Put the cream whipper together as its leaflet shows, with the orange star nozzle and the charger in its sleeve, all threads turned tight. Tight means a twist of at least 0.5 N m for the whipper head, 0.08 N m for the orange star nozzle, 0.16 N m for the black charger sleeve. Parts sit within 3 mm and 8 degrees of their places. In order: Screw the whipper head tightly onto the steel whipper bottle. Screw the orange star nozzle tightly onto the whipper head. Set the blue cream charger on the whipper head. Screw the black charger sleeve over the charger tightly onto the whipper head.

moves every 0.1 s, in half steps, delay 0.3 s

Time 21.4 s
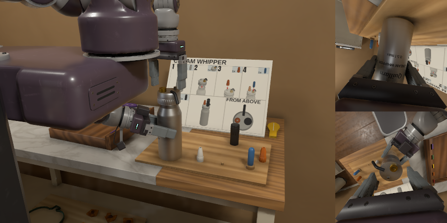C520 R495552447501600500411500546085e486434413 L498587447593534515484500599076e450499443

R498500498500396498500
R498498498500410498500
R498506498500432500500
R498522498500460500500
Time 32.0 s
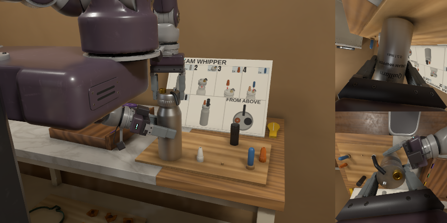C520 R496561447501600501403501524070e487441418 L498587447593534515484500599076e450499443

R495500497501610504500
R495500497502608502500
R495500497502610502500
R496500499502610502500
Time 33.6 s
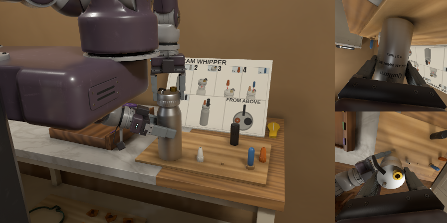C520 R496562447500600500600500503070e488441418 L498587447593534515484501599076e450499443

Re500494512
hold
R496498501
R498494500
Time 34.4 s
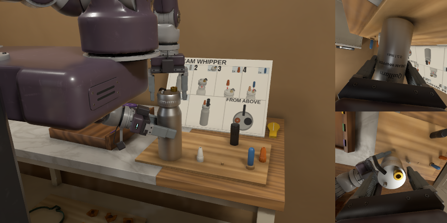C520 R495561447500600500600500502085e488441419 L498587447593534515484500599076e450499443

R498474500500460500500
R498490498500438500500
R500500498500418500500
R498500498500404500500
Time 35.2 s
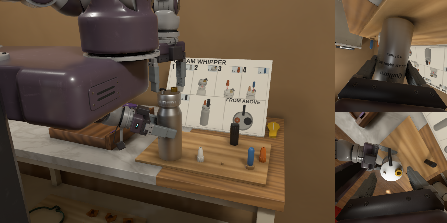C520 R495553447500600501573500569085e487435414 L498587447593534515484500599076e450499443

R498498498500398500500
R498498498500398498500
R498498498500398498500
R498498498498398498500
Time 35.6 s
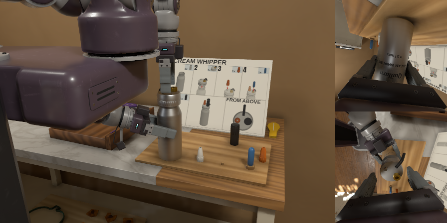C520 R495553447500600501505499600085e487434414 L498587447593534515484500599076e450499443

R500500498498398500500
R498500498500398500500
R498498498500396500500
R498498498500398498500
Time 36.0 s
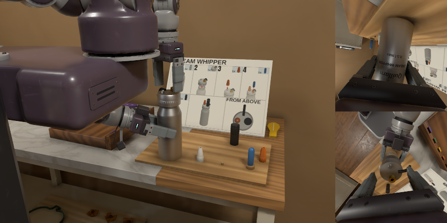C520 R495553447500600500428500570085e487435414 L498587447593534515484500599076e450499443

R498498498500398498500
R498498498500398498500
R498498498500398500500
R498498498500400500500
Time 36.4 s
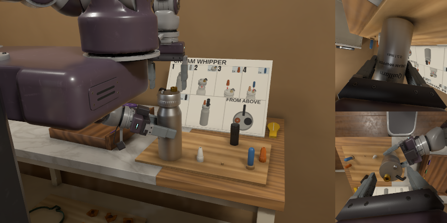C520 R495553447500600500400500510085e487435414 L498587447593534515484500599076e450499443

R498498498500410498500
R498502498500426498500
R498514498500450500500
R500530498500472500500
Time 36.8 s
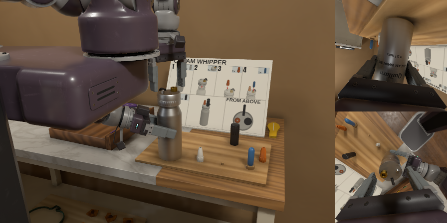C520 R495553447500600500420500440085e487435414 L498587447593534515484500599076e450499443

R500538500500488500500
R498536500
R498522498
hold
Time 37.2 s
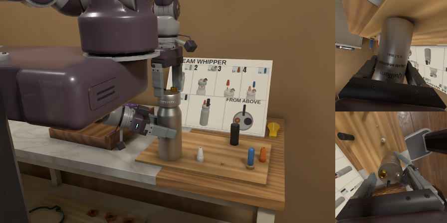C520 R495558446500600500444500417085e487437416 L498587447593534515484500599076e450499443

hold
R498496498502500500460
R498498498500500500460
R498498498500500500460
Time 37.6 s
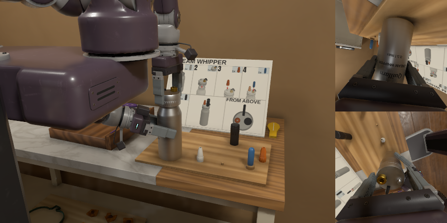C520 R496562447500600500444500417085e488441419 L498587447593534515484500599076e450499443

R497498496500500500490
R497498496500504500490
R497500496500524500490
R498500498498548500500
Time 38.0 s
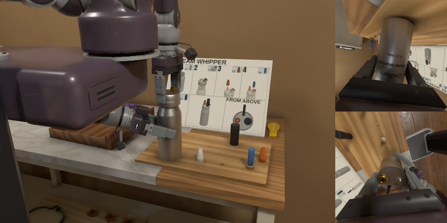C520 R496562447500600501444501417069e488441419 L498587447593534515484500599076e450499443

R498500498498574500500
R497500496500594500500
R497500496500604500500
R497502496500606502500
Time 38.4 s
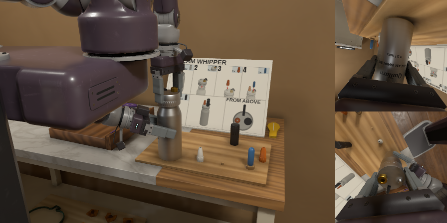C520 R496562447500600500420501439070e488441419 L498587447593534515484500599076e450499443

R498502498500604502500
R497502496500604502500
R495502497500604502500
R495502497500606502500
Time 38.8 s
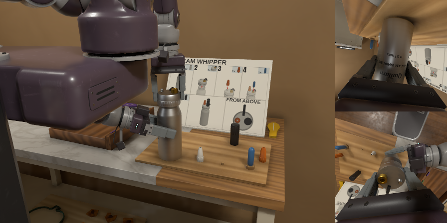C520 R496562447501600501400501503070e488441419 L498587447593534515484500599076e450499443

R495502497500604502500
R497502496500604502500
R498504498502606502500
R496504499502606502500
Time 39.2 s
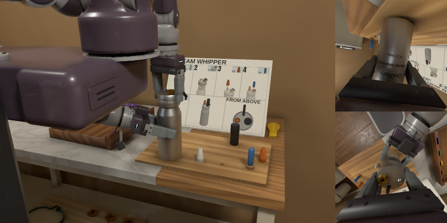C520 R496562447501600500438501578070e488441419 L498587447593534515484500599076e450499443

R496504499502604502500
R496504499502604502500
R498504498502606502500
R498504498502606502500
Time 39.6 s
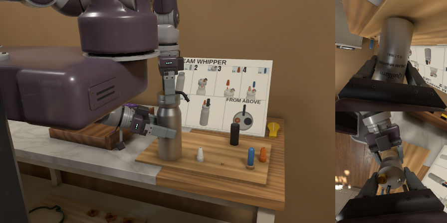C520 R496562447501600500501500600070e488441419 L498587447593534515484500599076e450499443

R498506498502604500500
R495506497502600500500
R495506497502580500500
R498506498500556500500
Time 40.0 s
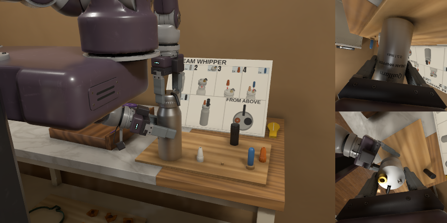C520 R496562447500600500577500564070e488441419 L498587447593534515484500599076e450499443

R498506498500532500500
hold
hold
R497504496498504500524
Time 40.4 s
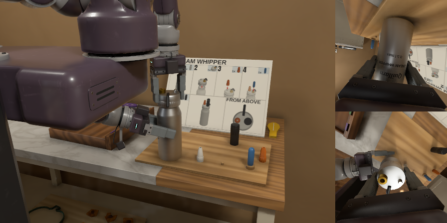C520 R496563447501600500596499528070e488441419 L498587446593534513486500599076e449499444

hold
hold
hold
R498496498
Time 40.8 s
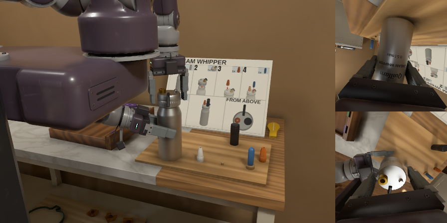C520 R496563447501600500596499527094e488442419 L498587447593534515484500599076e450499443

R498484498
R498470498
R501448496502496500500
R509432491500488500500
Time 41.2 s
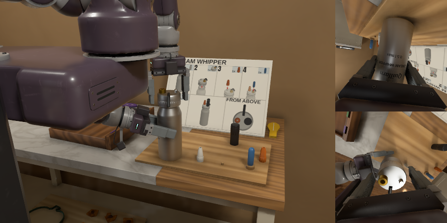C520 R496563447500600500597500526094e488442419 L498587447593534515484500599076e450499443

R527438480500468500500
R546458471498448500493
R562494469498432500500
R572528467498422500493
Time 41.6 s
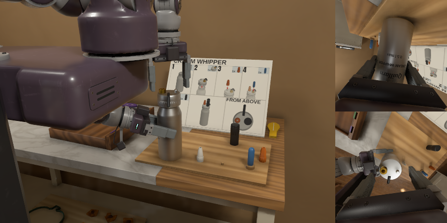C520 R497551445501600501595499532094e487435413 L498587447593534515484500599076e450499443

R580552468500416500500
R583562472500414498493
R583566474500414498500
R586564480500414498492
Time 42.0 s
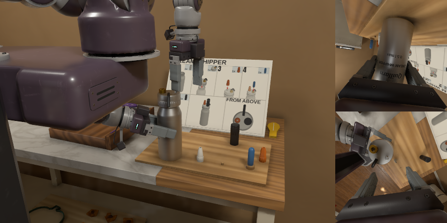C520 R511553439499600500567501574080e494433409 L498587447593534515484500599076e450499443

R589564483499412496500
R589564487501412496492
R590562491502412498500
R592560495500410498493e567568505 Le502502500
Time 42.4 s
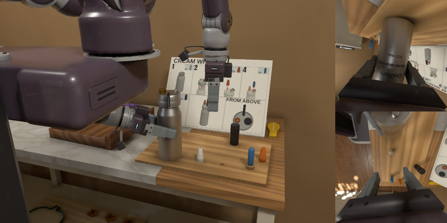C520 R532568434499600499501501600065e513448412 L498587447593534515484500599076e450499443

R591558499499410496500
R589558503501412496497
R579558505502420498500
R565554505502434498500
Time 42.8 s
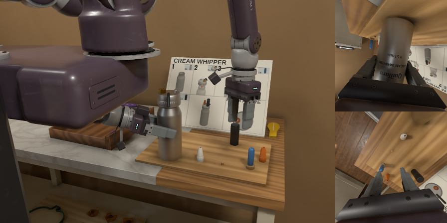C520 R549580433499600499447500585050e524458413 L498587447593534515484500599076e450499443

R543542502502454498500
R522528501502474498500
R508514501
R502506500501496496500
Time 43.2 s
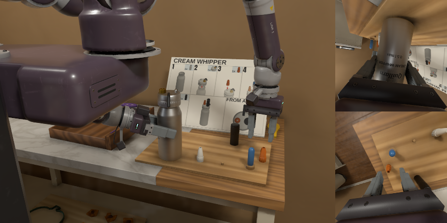C520 R565592435499600499411499546047e534474412 L498587447593534515484500599076e450499443

hold
hold
R498498498500500500500
hold
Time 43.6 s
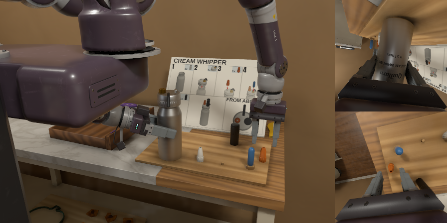C520 R567595435500600500408500539047e535479412 L498587447593534515484500599076e450499443

hold
R498504498
R498510498
R498522498
R498530498
R498534498
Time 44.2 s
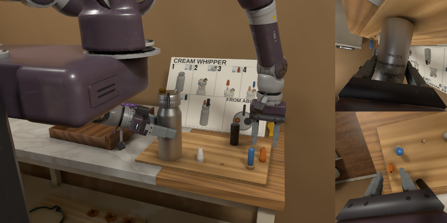C520 R567596435500600500408500539047e535480412 L498587447593534515484500599076e450499443

R498532498
R496522499
R498512498
R498504498
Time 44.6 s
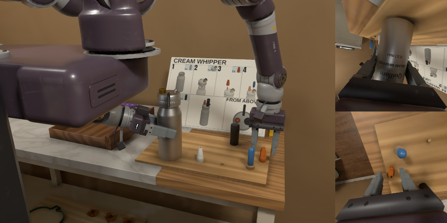C520 R567603435500600500408500539047e536486412 L498587447593534515484500599076e450499443

hold
hold
R498498500500500500460
R498498500500500500460
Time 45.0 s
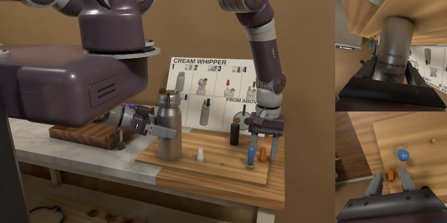C520 R567606434500600500408500539047e536490412 L498587447593534515484500599076e450499443

R498498498500500500471
hold
hold
hold
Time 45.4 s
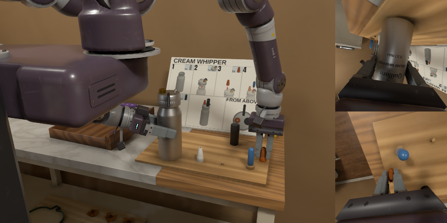C520 R567606435500600500408500539017e536490412 L498587447593534515484500599076e450499443

R498490498
R496480499500498500500
R488464504500486500500
R479450507500470500500
R463440509500446500500
R449436511498428500500
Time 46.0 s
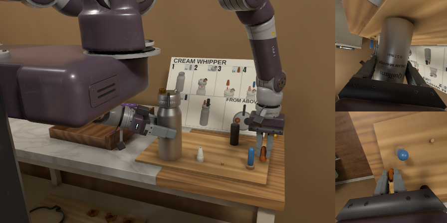C520 R567604434500600500408500538017e536488412 L498587447593534515484500599076e450499443

R441434514498418500500
R436432515500414500500
R433432512500412502500
R431430510498412502500
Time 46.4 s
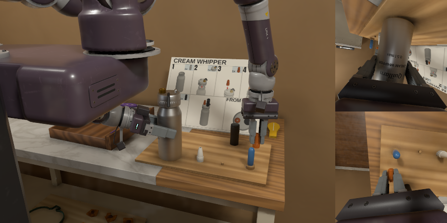C520 R560593436501600500400500503017e532475414 L498587447593534515484500599076e450499443

R431430510498412502500
R431430512498412500500
R431432510500412500500
R430434508500412502500
